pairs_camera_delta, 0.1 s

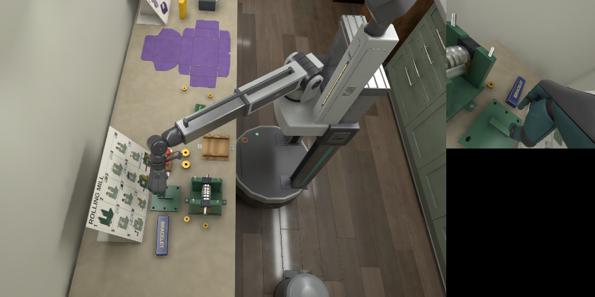R -254 180 1302, -5 47 88, -2 88 -47, 14, tips 15 24 122, 15 69 123, 6 36 87, -9 31 79, -18 33 70. Base. Camera 1370, 6 -47 -88

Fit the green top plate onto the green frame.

position x=-7 y=+18 z=+37 rotation rx=+0.2 ry=-0.2 rz=+0.7 grip=+1 thumb thumb_x=+0 thumb_y=+1 thumb_z=+0 index index_x=+0 index_y=+1 index_z=+0 middle middle_x=+0 middle_y=+0 middle_z=+1 ring ring_x=+0 ring_y=+0 ring_z=-1 little little_x=+1 little_y=+0 little_z=+0 | base forward=+0 left=+0 turn_left=+0.0
